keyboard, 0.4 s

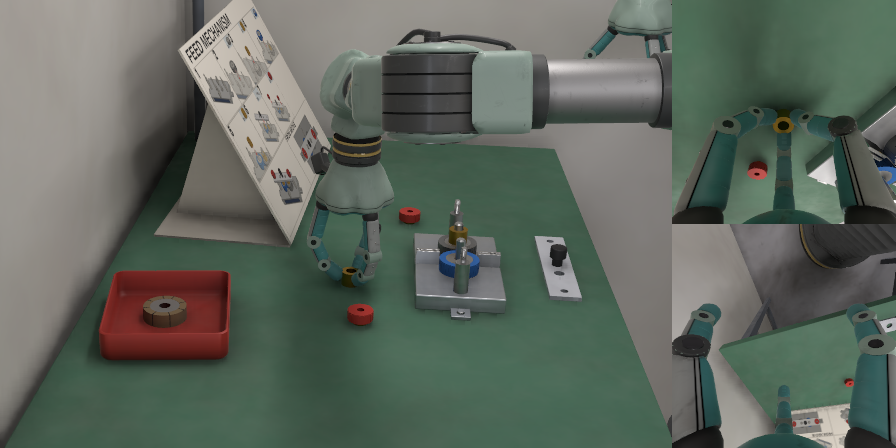R 458 432 1563, 0 100 0, -77 0 -63, 142, tips 0 -82 147, 71 41 147, -71 41 147. L 40 587 1234, 0 100 0, 52 0 86, 18, tips 0 16 146, 15 -9 145, -15 -8 145. Base. Camera 605, 1 39 92, 100 -3 0

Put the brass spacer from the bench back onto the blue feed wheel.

L> d7 r36 e1 x15
